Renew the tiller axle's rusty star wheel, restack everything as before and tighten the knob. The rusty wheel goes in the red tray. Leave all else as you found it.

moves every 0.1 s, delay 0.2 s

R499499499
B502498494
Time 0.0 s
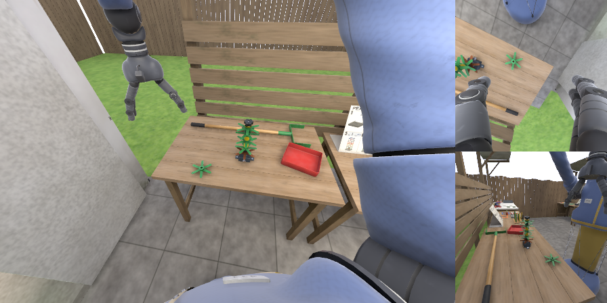C545 R434570376499600500403500477152t500408677i515590678m485590678e542464354 E487544

B506493480
B512486463
B516480448
B518477440
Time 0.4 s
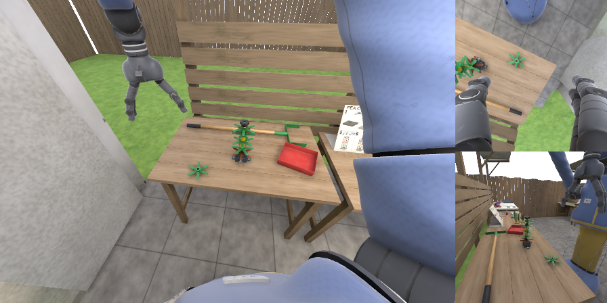C544 R435570376500600500403500477152t500408677i515590678m485590678e543464355 E487544

B518477440
B516480447
B512486462
B506493481
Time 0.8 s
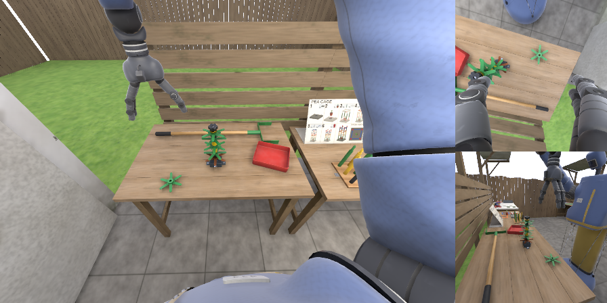C545 R435570376499600500403499477152t500408677i515590678m485590678e538464353 E487544

hold
hold
hold
hold
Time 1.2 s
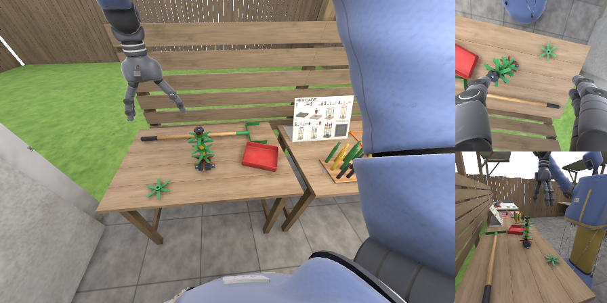C545 R434570375499600500403499477152t500408677i515590678m485590678e541464354 E487544

hold
hold
hold
hold
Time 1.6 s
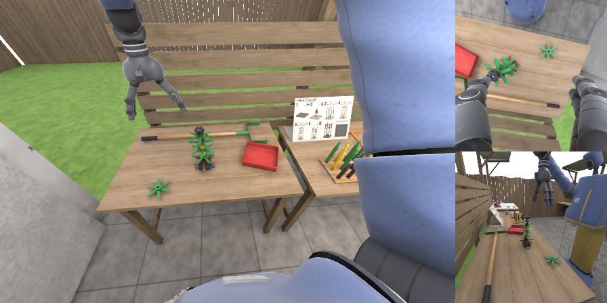C545 R434570376499600500403499477152t500408677i515590678m485590678e542464354 E487544

E513499
R500499499 E535497
E555495
E557495
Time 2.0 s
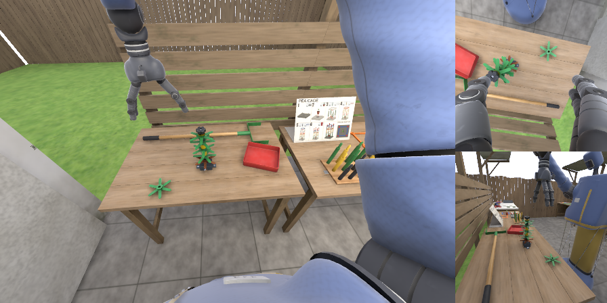C544 R436570376499600500402499478152t500408677i515590678m485590678e543464354 E487544

E540496
hold
hold
hold
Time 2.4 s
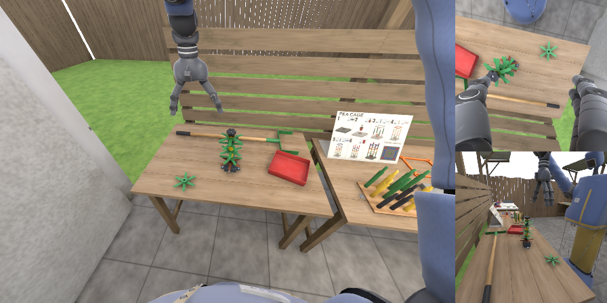C543 R470571387499600500400499500152t500408677i515590678m485590678e570465340 E500543

hold
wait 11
R500499499500501500500t500505500i500495500m500495500
R503499500500502500500t500512500i500488500m500488500
R506499501500503500500e504499498
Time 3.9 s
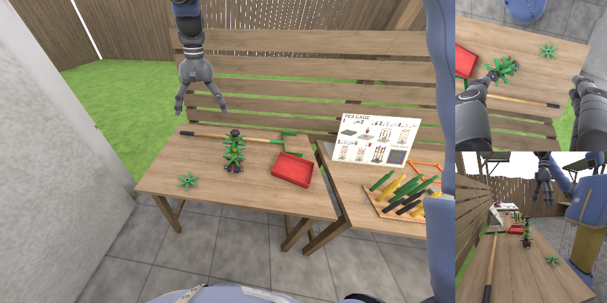C543 R473571387499600500400499502152t500408677i515590678m485590678e571465339 E501543

R509499501500505500500t500510499i500489499m500489499e505495495
R513499502500507500500t500508499i500489499m500489499e506492493
R516500503500509500500t500507500i500489500m500489500e510496495
R518501504500510500500t500506500i500488500m500488500
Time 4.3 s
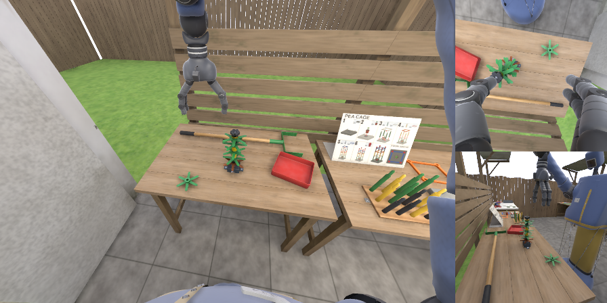C543 R475571388499600500400499507134t500420677i515577678m485577678e573463338 E501543

R519501504500511500500t500506500i500487500m500487500
R519501504500511499500t500507500i500488500m500488500
R517502503500511499500t500508500i500488500m500488500
R516503503500512500500t500509500i500488500m500488500
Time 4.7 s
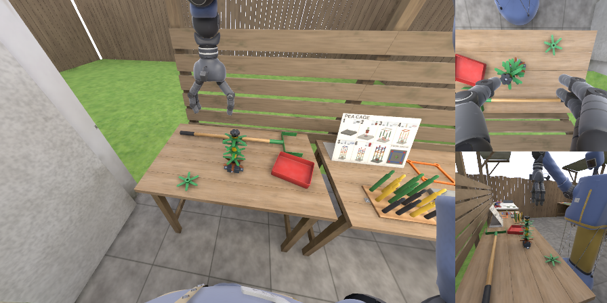C543 R484571390499600500403499523108t500430677i515561678m485561678e579463337 E501543

R515504503500512500500t500509500i500488496m500488496
R515505503500511499500t500509500i500488491m500488491
R514505502500511499500t500510500e510505502
R513505502501511500500t500510500i500495493m500495493e511505501
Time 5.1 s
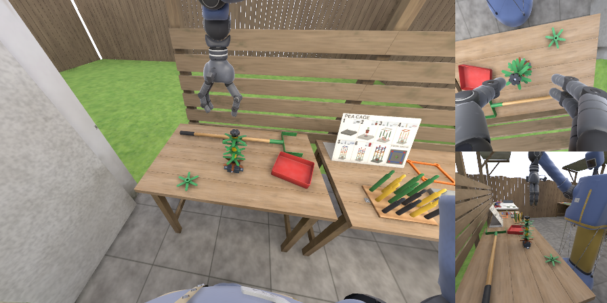C543 R491573392499600500407499538087t500439677i515549677m485549677e586466337 E501543

R513505502501511500500t500511496i500496493m500496493
R512507502500511500500t500512490
R511508502500512499500t500511488i500499498m500499498
R510508502500512499500t500507499i500496498m500496498
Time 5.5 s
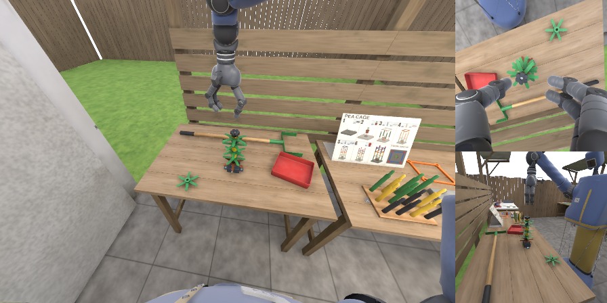C543 R498576394499600501416499554062t500453675i515538666m485538666e591468337 E501543

R509508501500511500500t500498502i500500499m500500499
R508509501500511500500t500500497i500500499m500500499
R507510501500511500500t500503495i500499499m500499499
R506510501500511500500t500510494i500494498m500494498
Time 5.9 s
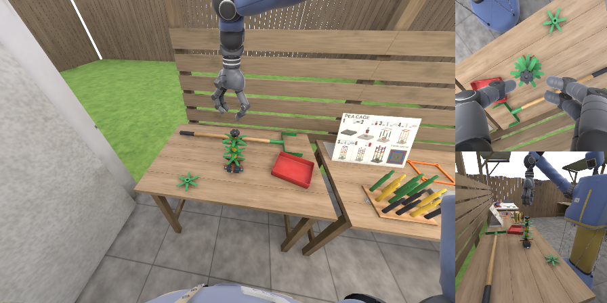C543 R502580395499600500426499568053t500460670i515535663m485535663e595471339 E501543

R506511500500511499500t500501496i500501500m500501500e505508504
R505512500500511499500t500498498
R503511500500511500500
R503512500500511500500
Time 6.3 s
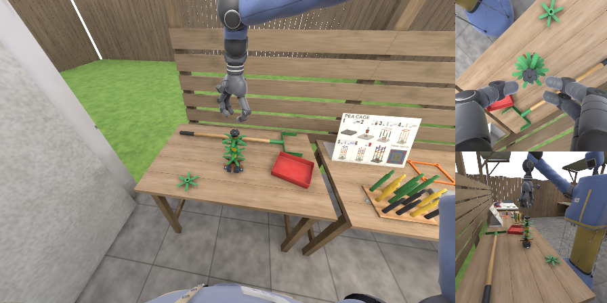C543 R505585395500600500439500579046t500465663i515534663m485534663e598475341 E501543

R503513500500511500500
R502513500501511500500
R500512499501510500500
R499510498500508500500
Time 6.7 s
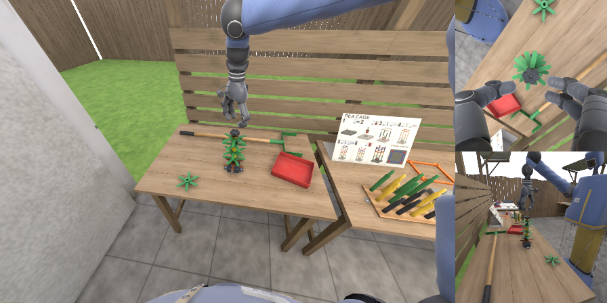C543 R507591396500600500452500588053t500461663i515537663m485537663e600480343 E501543

R499508499500506500500
R499505499500504500500e499503502
R499502499500502500500e499501501
R499500499
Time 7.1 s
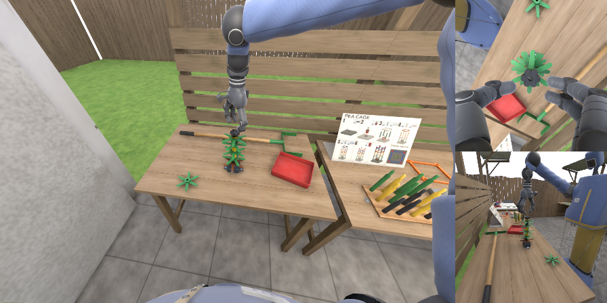C543 R507596396500600500462500593053t500461663i515537663m485537663e601483345 E501543

hold
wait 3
R499498498
R499497498
R499497498
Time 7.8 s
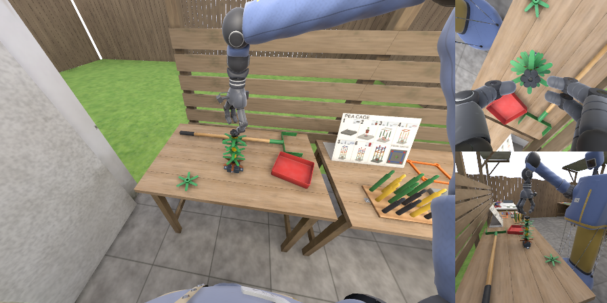C543 R507596396500600500464500593053t500461663i515537663m485537663e601483345 E501543

hold
hold
hold
R498504498500501499500
R497509497
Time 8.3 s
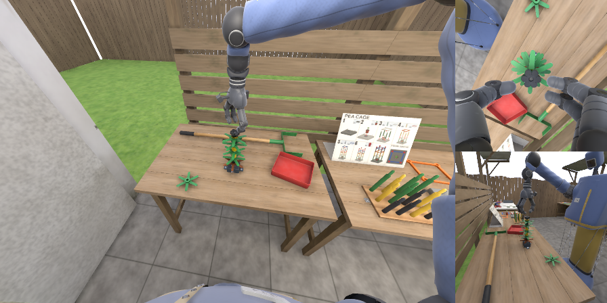C543 R507596396500600500463500593053t500461663i515537663m485537663e601483345 E501543

R497515497
R498518498
R499518499
R499515499t500504497i500496497m500496497
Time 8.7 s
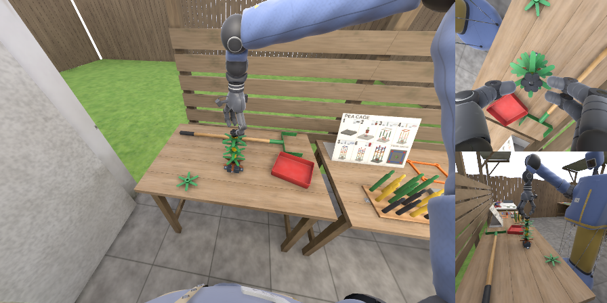C543 R507601395500600500464500593053t500461663i515537663m485537663e600485346 E501543

R499511498t500513496i500488497m500488497
R499506498e500504502
R499501499t500508498i500490499m500490499
Rt500493501i500494499m500494499
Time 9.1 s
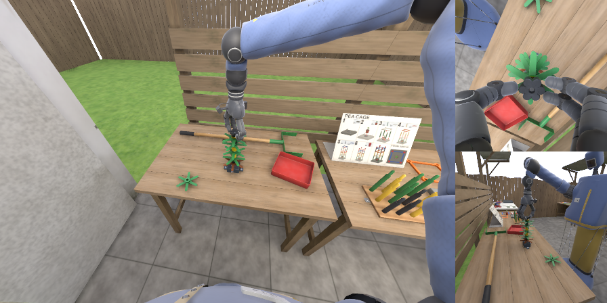C543 R507607395500600500464500593039t500468660i515530661m485530661e600490349 E501543

R498499500t500495501i500498499m500498499
Rt500502499i500495497m500495497
Rt500510497i500492496m500492496
Rt500509497
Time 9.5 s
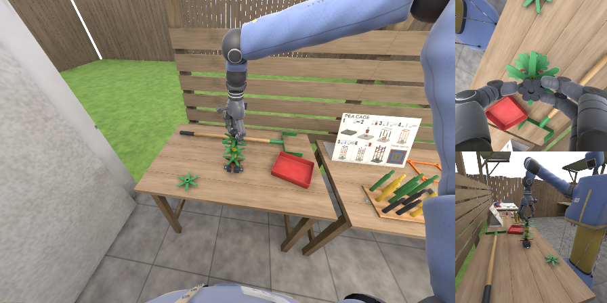C543 R507607395500600500464500593037t500465661i515525660m485525660e600489349 E501543

hold
Rt500507497m500492496
Rt500508497i500492496
Rt500512494i500487496m500487496
hold
R499498498500497500500
R499498498500492500500t500512494
R499499498500476500500
